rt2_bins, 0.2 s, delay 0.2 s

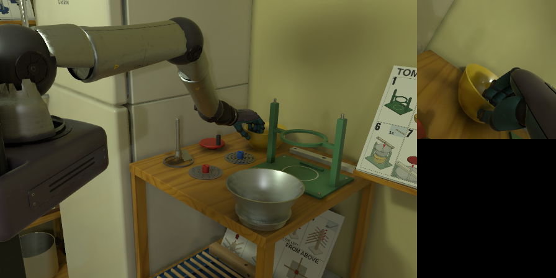R 835 -216 55, 41 -24 -88, 76 -45 47, 3, tips 15 40 125, 21 60 126, 4 55 126, -13 59 122, -28 68 109. Base. Camera -410 -442 483, 90 27 -33, 29 -96 1

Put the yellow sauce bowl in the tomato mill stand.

0 128 128 137 128 128 128 255 132 151 111 128 116 121 129 121 124 129 125 127 128 126 128 128 128 128
